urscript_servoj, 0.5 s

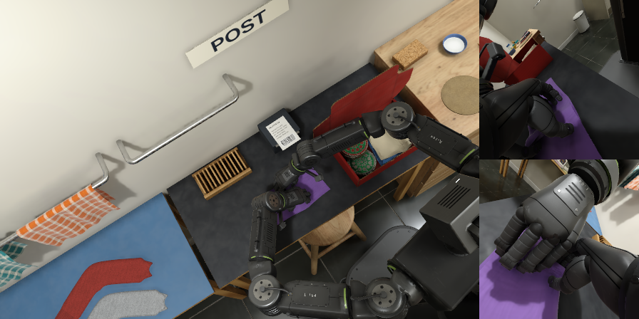R joints 81 5 -106 66 102 -34 -21, 539 124 12, 1 2 -100, 26 97 2, 27, tips 13 23 103, 17 63 105, 3 62 105, -11 61 102, -23 63 92. L joints 73 48 -94 91 116 -59 -75, 467 145 14, 0 -1 -100, 26 97 -1, 46, tips 13 -11 105, 18 -70 105, 4 -70 105, -10 -68 102, -23 -69 92. Torso joints 661. Base. Camera 138 340 1502, 38 -10 -92, -67 -72 -19
servoj([1.4092, 0.0892, -1.8497, 1.1592, 1.7719, -0.5919, -0.3640]) # right
rq_move(170) # right
set_thumb([0.013, 0.023, 0.103]) # right
set_index([0.017, 0.063, 0.105]) # right
set_middle([0.003, 0.062, 0.105]) # right
set_ring([-0.011, 0.061, 0.102]) # right
set_little([-0.023, 0.063, 0.092]) # right
servoj([1.2787, 0.8298, -1.6327, 1.5969, 2.0178, -1.0314, -1.3017]) # left
rq_move(108) # left
set_thumb([0.013, -0.011, 0.105]) # left
set_index([0.018, -0.070, 0.105]) # left
set_middle([0.004, -0.070, 0.105]) # left
set_ring([-0.010, -0.068, 0.102]) # left
set_little([-0.023, -0.069, 0.092]) # left
set_torso([0.661])
set_base([0.000, 0.000, 0.0000])

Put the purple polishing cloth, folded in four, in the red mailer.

servoj([1.4066, 0.0873, -1.8505, 1.1537, 1.7729, -0.5947, -0.3680]) # right
rq_move(91) # right
set_thumb([0.013, 0.005, 0.104]) # right
set_index([0.017, 0.070, 0.106]) # right
set_middle([0.003, 0.070, 0.105]) # right
set_ring([-0.011, 0.068, 0.102]) # right
set_little([-0.023, 0.069, 0.092]) # right
servoj([1.2694, 0.8280, -1.6318, 1.5888, 2.0230, -1.0289, -1.3135]) # left
rq_move(195) # left
set_thumb([0.013, -0.027, 0.103]) # left
set_index([0.018, -0.059, 0.104]) # left
set_middle([0.004, -0.061, 0.104]) # left
set_ring([-0.010, -0.057, 0.102]) # left
set_little([-0.023, -0.059, 0.092]) # left
set_base([0.000, 0.000, -0.0001])
